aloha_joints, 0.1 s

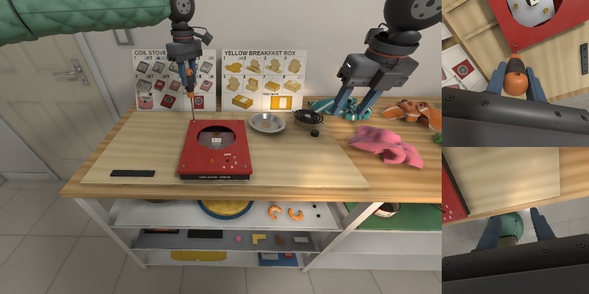R joints 128 69 -102 134 108 -94 65, 528 -300 264, 14 0 -99, 0 -100 0, 50. L joints 114 38 -100 100 110 -90 -66, 765 123 243, -1 -2 -100, -80 60 0, 32. Torso joints 588. Base. Camera 146 0 476, 75 1 -66, 2 -100 0
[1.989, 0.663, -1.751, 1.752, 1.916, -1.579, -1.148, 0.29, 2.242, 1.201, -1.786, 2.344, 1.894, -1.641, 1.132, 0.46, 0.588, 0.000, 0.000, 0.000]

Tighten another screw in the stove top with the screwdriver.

[1.998, 0.665, -1.769, 1.757, 1.919, -1.564, -0.911, 0.21, 2.242, 1.200, -1.786, 2.343, 1.894, -1.641, 1.132, 0.46, 0.588, 0.000, 0.000, 0.000]
